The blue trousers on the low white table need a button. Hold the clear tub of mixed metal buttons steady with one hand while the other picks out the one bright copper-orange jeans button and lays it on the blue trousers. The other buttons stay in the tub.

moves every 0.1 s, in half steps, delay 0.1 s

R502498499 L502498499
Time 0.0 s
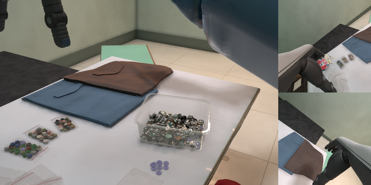C526 R513533495500600500414500552137t521485675i530648677m506649678r482650673l460647646e641471527 L453532364500600499586500449136t521515675i530352677m506351678r482350673l460353646e545520275

R507504492501496502500t500503501i500497501m500496500r500496500l500497501 L508502503t500497501i500503501m500504500r500504500l500503501
R513514480500488504500t500507501i500493501m500493500r500493500l500495503 L519506507t500493501i500507501m500507500r500507500l500505503
R520524468499480507500t500510501i500490501m500490500r500490500l500493504 L529512510498498501500t500490501i500510501m500510500r500510500l500507504
R526528461500474509500t500510500i500490500m500490500r500490500 L536516514496496502500t500490500i500510500m500510500r500510500
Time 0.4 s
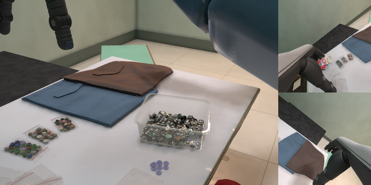C526 R514535492499600500411499546132t521490677i530642678m506644678r482644673l460644648e643472527 L455534365500600499586499450132t521510677i530358678m506356678r482356673l460356648e545521274

R526532457500468509500t500510500i500491500m500489500r500490500l501494503 L544522517496496502500t500490500i500509500m500511500r500511500l500506503
R523532456498466510500t500510500i500490500m500489500r500490500l501494503 L550526520496496502500t500490500i500510500m500511500r500510500l500506503
R524530457499466512500t500511500i500490500m500489500r500489500l500492503 L555528522495494503500t500489500i500510500m500511500r500511500l501508503
R524528457499466512500t500511500i500489500m500489500r500489500l500491503 L556528524494494501500t500489500i500511500m500511500r500510500l501509503
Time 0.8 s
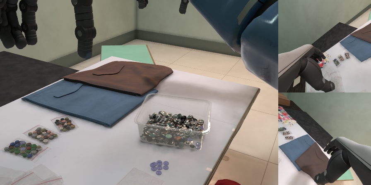C526 R519542483492600499403492524105t521503677i530629678m506630678r482631673l461635652e651475529 L464539369498600497588500453105t522497677i530371678m506371678r482370673l460365652e550525275

R521526461499466512500t500511500i500490500m500490500r500489500l500493503 L557528526494494501500t500489500i500510500m500511500r500511500l500507503
R517526461496464511500t500511500i500490500m500490500r500490500l500493502 L557530526494494501500t500489500i500510500m500510500r500511500l500507502
R516526464496464511500t500510500i500490500m500489500r500489500l500491501 L560530527494494501500t500490500i500510500m500510500r500511500l500509501
R516524464497466512500t500510500i500489500m500489500r500489500l500490500 L558528528495494503500t500490500i500511500m500511500r500510500l500510500
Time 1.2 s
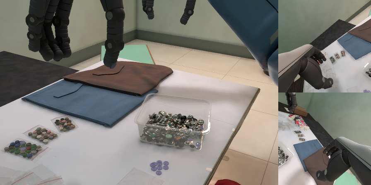C526 R523549474485599496401485498078t521517677i530616678m506616678r482617673l461624655e658477530 L477546374497600492591499458078t521483677i530384678m506384678r482384673l461376655e556530277

R516524464499466512500t500509500i500489500m500489500r500489500l500490499 L557528526495492503500t500491500i500511500m500511500r500510500l500510499
R516524464498466510500t500509500i500489500m500489500r500490500l500490500 L558530528494492501500t500491500i500511500m500511500r500511500l500510500
R513524463498464510500t500509500i500494500m500490500r500490500l500490500e488472508 L556530528492494502500t500491500i500511500m500511500r500511500l500510500
R511522463499464512500t500509500i500494500m500495500r500495500l500490500e471450509 L556530528492494502500t500491500i500506500m500505500r500505500l500510500
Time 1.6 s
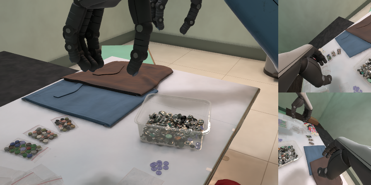C526 R525554466479597491407477473052t521528677i530602678m506602678r482603673l461610655e660476531 L489552380496599488593500463052t521471677i530398678m506398678r482398673l461389655e562535281

R510520466498468510500t500499500i500498500m500499500r500496500l500492500e462440509 L550526525494494501500t500492500i500505500m500505500r500505500l500510500
R508516471497474508500t500506499i500492499m500497500l500495500e456440506 L544522521496494500500t500495499i500505499m500502499
R507516474498476505500t500501500i500498500m500498500l500499500e441426502 L538520519496496500500t500501500i500502500m500502500r500501500l499500500
R505514473498476505500t500501500i500499500m500499500l500499500e420406492 L536518520496496502500t500499500r500501500l500501500
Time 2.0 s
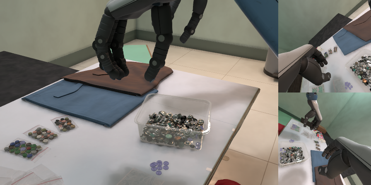C526 R527559458474595485417470453041t521535676i530595678m506597678r482597673l461601655e655466533 L499558385495599484595499468036t522463676i530406678m506405677r482404673l461401655e567539287

R504512476498478505500t501508498i500497499m500498499 L533518517496496502500t500494499i500503499m500501500l500501500
R506514480500480504500t500501500i500501500m500501500 L532518516498496501500t501484497i500508498m500504499
R507512481503480505500e412416469 L532520516498496501500t500501500i500499500m499500500
R508520471501474506500m500501500e412446460 L539526521496496500500m500499500
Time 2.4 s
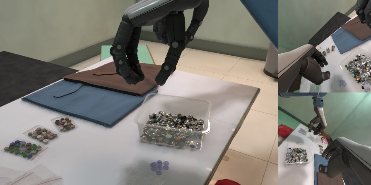C526 R528562453472594480427466440036t522538676i530595678m506596678r482597673l461600655e638447531 L506562389494598482596500471024t522454675i530411677m506407677r482404673l461401655e570542291

R509526464502468508500e415464457 L548532526494494501500e510508520
R509530458502464508500e424486457 L548534526t500503501e525512528
R510530455500464509500e437508462 L543532524496496502500e533514526
R510534455500464509500e448528465 L537534522
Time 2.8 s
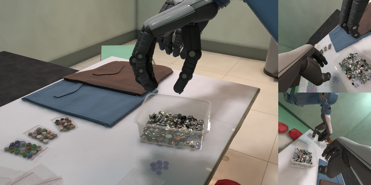C526 R530568446471592474446461425039t521536676i530597678m506597677r482597673l461600655e624440524 L515569394494597478597500474036t521463676i530405678m506405677r482405673l461401655e575545295

R508536456500466509500e462542472 L531532518498498501500
R505540460501470506500e464548471 L525530515
R505540464501474506500e465548470 L521530512
R503538470501480506500e468544471 L514528506
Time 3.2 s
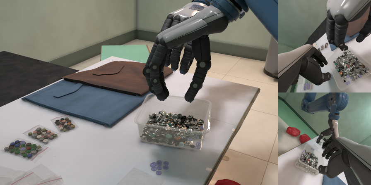C526 R531576437472590467469459415039t521536676i530597678m506597677r482597673l461600655e615447518 L521576398494597476597500476036t521462677i530405678m506405677r482405673l461401655e580547299

R502538477500484504500e474540473 L511524504
R502536486e481536478 L505518502
R501526493 L503514501
R501514497
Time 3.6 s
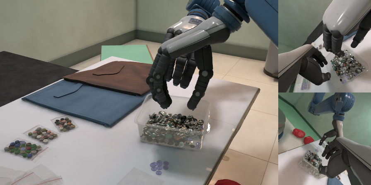C526 R532584432474589464478458412039t521536676i530597678m506597677r482597673l461600655e610455513 L523582398494597476597500475036t521462677i530405678m506405677r482405673l461401655e582548299

hold
hold
L500498500
hold
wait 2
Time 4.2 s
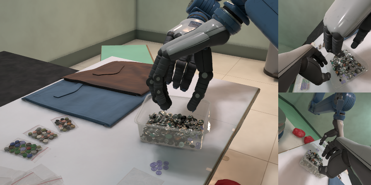C526 R532585432473589464478458412039t521536676i530597678m506597677r482597673l461600655e610457512 L523582398494597477597500475036t521462677i530405678m506405677r482405673l461401655e583548298

R502496499 L502496499
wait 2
Lt502498500i500501500m500502500r500501500l500502500
Lt508496500i500505500m499508498r499510498l500510499
Lm500511495r499511497l500510499
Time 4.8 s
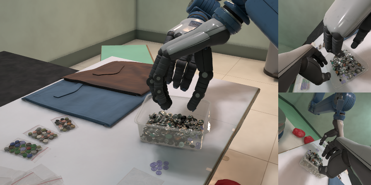C526 R532585432473589464478458412039t521536676i530597678m506597677r482597673l461600655e610457512 L523582398494597477597500475034t523461677i530406678m506406677r482405673l461402655e583548298

Lm501511495r500511496l500510498
Lm501511495r501511496l501510498
Lm501510494r501510495l502510498
Lm501510494r501510495l503509497
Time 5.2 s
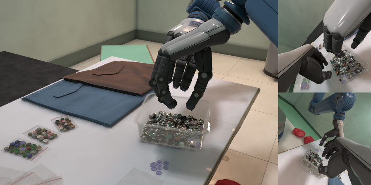C526 R532585432473589464478458412039t521536676i530597678m506597677r482597673l461600655e610457512 L523582398494597477597500475022t529459677i530410678m506421671r482421668l462417653e583548298

Lm500510494r501510495l503509497
Lm500509493r501510494l503509496
Lm500509493r502509494l503508496
Lm500509493r502509494l503508496
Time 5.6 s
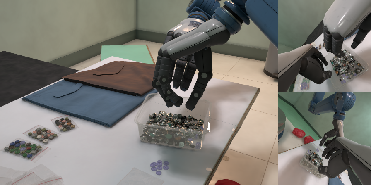C526 R532585432473589464478458412039t521536676i530597678m506597677r482597673l461600655e610457512 L523582398494597477597500475015t529458677i530410678m507434662r483434660l466429649e583548298

Lm500508493r501509493l503508495
Lm500508492r501508493l503508495
R503500501 Lm500508492r500508493l503507495
R508510503 L508506503499506503500m501507492r500508493l503507495
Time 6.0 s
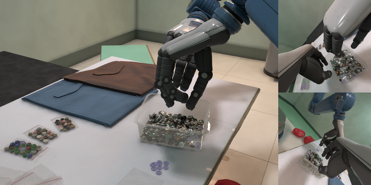C526 R532585432473589464478458412039t521536676i530597678m506597677r482597673l461600655e610457512 L523582398494597477597500475010t529458677i530410678m507445652r485445652l470439642e583548298

R511524504 L516514506497512504500m500507492r501507492l503507494
R510536502 L518522505498520505500m500507491r501507492l504507494
R507540501501498502500 L514524502499524507500m500506491r502507492l504506494
R504538500 L513526498499524507500m500506491r501506492l504506494
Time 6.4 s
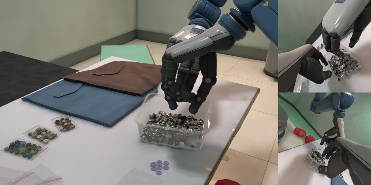C526 R534591433473589464478458412039t521536676i530597678m506597677r482597673l461600655e610461512 L525586400488596476594503465005t529458677i530410678m507454641r486455642l471448635e583548296

R504536498 L511524499498524505500m500505491r501506492l505506493
R502530499 L505522497500522504500m500505491r501506492l505505493
R502522499 L502520495500518504500m501504491r501505491l505505493
R500510500 L499518494500512504500m501503493r501505491l505504493
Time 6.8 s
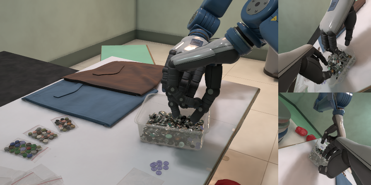C526 R534599433473589464479458412039t521536676i530597678m506597677r482597673l461600655e610467509 L526591399480595477586506450002t529459677i530410678m507461629r488463632l473456627e582546288

L498514496501510502500m500501494r500505491l505504493
Lm500500496r500503493l505503494
Lm500499496r500501495l505502495
L502498499m500499496r500500496l505500496
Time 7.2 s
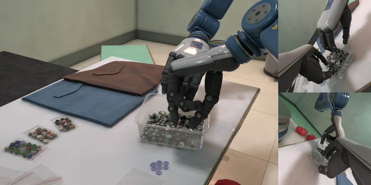C526 R534600433473589464479458412039t521536676i530597678m506597677r482597673l461600655e610469509 L526594399477595478583507445001t529459677i530410678m508462622r489468622l474461619e581545284

Lr499500497l504500496
Rt500501500i500498500m500499500r500498500l500498500 Lm500499496r499499497l504500496
Rt500505500i500495500m500496500r500495500l500495500 Lr499499497l504500496
Ri500495500r500495500l500495500 Lm500499497r499499497l504500496
Rt500504500i500495500m500496500r500495500l500495500 Lm500499497r499499497l504500496
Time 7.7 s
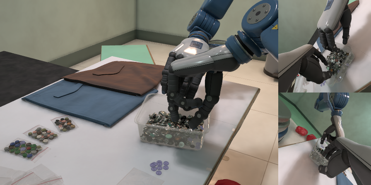C526 R534600433473589464479458412034t522539676i530593678m506594678r482594673l461597655e610469509 L526594399478595478583507445002t529459677i530410678m508461616r489468615l474462614e581545284

Rt500504500i500495500m500496500r500495500l500494500 Lm500499497r499499497l504500496
Ri500495500m500496500r500495500l500494500 Lm500499497r499499497l504500496
Rt500504500i500494500m500496500r500495500l500494500 Lm500499497r499499497l504499496
Rt500504500i500494500m500496500r500495500l500494500 Lm500498497r499498498l504499496
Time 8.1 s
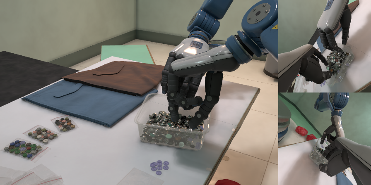C526 R534600433473589464479458412024t522544676i530587678m506589678r482587673l460590655e610469509 L526594399478595478583507445003t529459677i530410678m508459612r489467611l474462611e581545284

Rt500504500i500494500m500496500r500495500l500494500 Lm500498497r499498498l504499496
Rt499504500i500494500m500496500r500495500l501494500 Lm500498497r499498498l504500496
Rt499504500i500494500m500496500r500495500l501494500 Lm500498497r499498497l504500496
Rt500504500i500494499m500496500r500495500l500494500 Lm500498497l504500496
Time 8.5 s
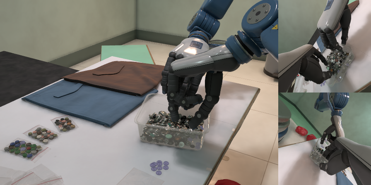C526 R534600433473589464479458412012t521548676i530580678m506584678r482581673l461582655e610469509 L526594399478595478583507445004t529459677i530410678m508457608r489465607l474461607e581545284

Rt500504500i500494499m500496500r500498500 Lm500498497r499498497l504499496
Rt500504500i500496500m500496500r500500499 Lm500498497r499498497l504499496
Rt500504500i500501500m500496500 Lm500498497l503499496
Rt500505500i500501500m500496500r500501500 Lm500498497r499498498l503499496
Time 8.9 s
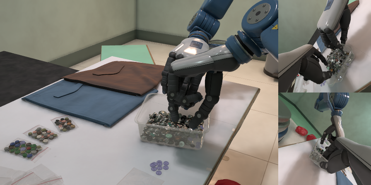C526 R534600433473589464479458412003t521553677i530575679m506579678r482579672l460577655e610469509 L526594399478595478583507445005t529459677i530410678m508454604r489463602l474461603e581545284

Rt500502500m500496500 Lm500498497r499498498l503499496
Ri500498500m500501500l500498500 Lm500498497r499498498l503499496
Rt500505498i500496499m500500499l500497500 Lm500498497r499498498l503499496
Rt501509497i500494498m500499499r500499500 Lm500498497r499498498l503499496
Rt501510497m500498499 Lm500498497r499498498
